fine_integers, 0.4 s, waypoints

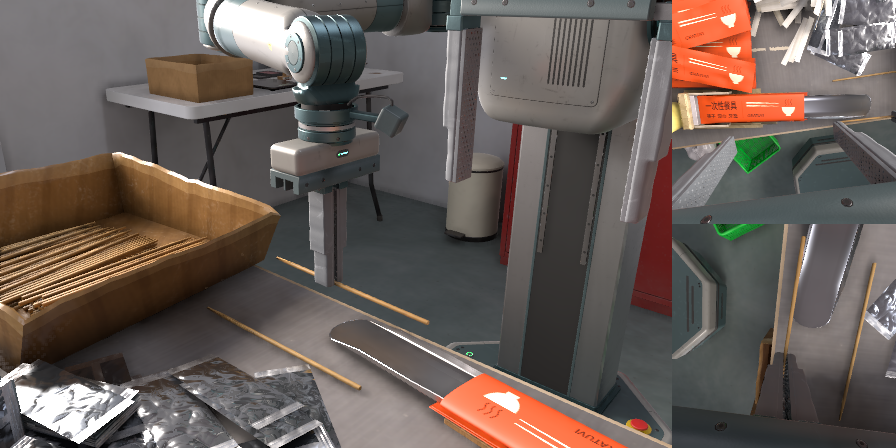R 620 -17 46, 0 1 -100, 100 -3 0, 3. L 676 254 229, 0 0 -100, 0 -100 0, 128. Camera 1104 441 366, -69 -63 -36, -68 74 0
62019,-1749,4584,-22544,-21815,-97,348,67591,25428,22908,31412,-6,-32,12800

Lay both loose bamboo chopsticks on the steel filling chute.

63938,4971,3923,-23350,-20840,-217,47,67648,25398,22868,31414,-9,-20,12800
